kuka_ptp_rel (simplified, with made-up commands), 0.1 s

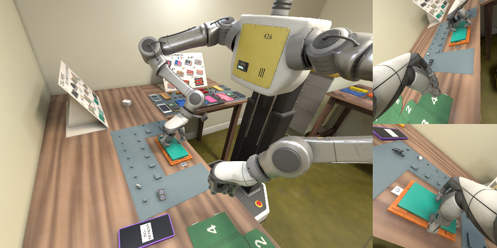R joints 71 33 -115 126 18 -86 132, 463 -39 25, -1 1 -100, 100 -5 -1, 24, tips 15 21 121, 18 76 121, 7 47 76, -11 44 67. L joints 42 86 -80 132 41 -25 30, 468 288 92, 0 -1 -100, -65 76 -1, 0, tips 19 -44 122, 20 -58 123, 7 -48 73, -11 -45 65. Torso joints 735. Base. Camera 744 495 528, -45 -71 -54, -86 50 7

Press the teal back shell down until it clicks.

R: PTP_REL {A1 1.51, A2 1.04, A3 -0.52, A4 1.38, A5 -0.13, A6 0.88, A7 -0.69}
R: GRIP(29.1)
R: SET_middle({middle_x 0.0, middle_y 0.0, middle_z 0.9})
R: SET_ring({ring_x 0.0, ring_y 0.3, ring_z 1.2})
L: PTP_REL {A1 -2.06, A2 -2.27, A3 2.52, A4 -1.67, A5 -1.82, A6 -0.37, A7 5.05}
L: GRIP(3.5)
L: SET_thumb({thumb_x -1.0, thumb_y 5.6, thumb_z 0.0})
L: SET_index({index_x -0.5, index_y -5.6, index_z 0.0})
L: SET_middle({middle_x -0.5, middle_y 0.1, middle_z 2.2})
L: SET_ring({ring_x 0.0, ring_y 0.1, ring_z 2.2})
